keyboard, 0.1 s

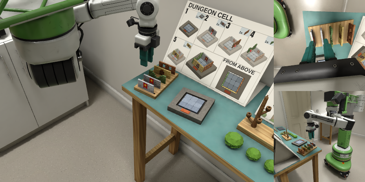R 34 542 803, 0 100 0, 58 1 82, 26. Camera 675, -1 66 75, 100 1 0

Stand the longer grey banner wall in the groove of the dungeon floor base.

> d4 f1 s2 e1
